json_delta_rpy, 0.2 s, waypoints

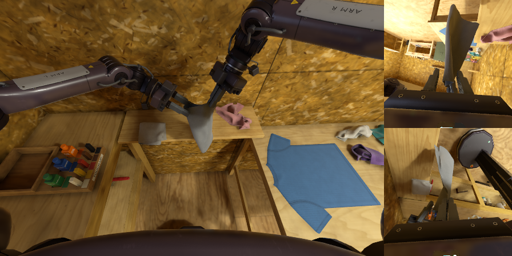R 517 -68 1284, -22 42 -88, -89 -46 0, 3. L 520 13 1253, -29 -86 -42, 96 -27 -11, 40. Base. Head 0 52. Camera 134 0 1635, 62 0 -79, 0 -100 0

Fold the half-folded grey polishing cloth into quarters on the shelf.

{"right": {"position": {"x": 0.0, "y": 0.2, "z": 0.0}, "grip": 0.05}, "left": {"position": {"x": -0.1, "y": -0.4, "z": -0.9}}, "base": {"forward": -0.2, "left": -0.2, "turn_left": 0.0}, "head": {"pan": -0.1, "tilt": 0.0}}
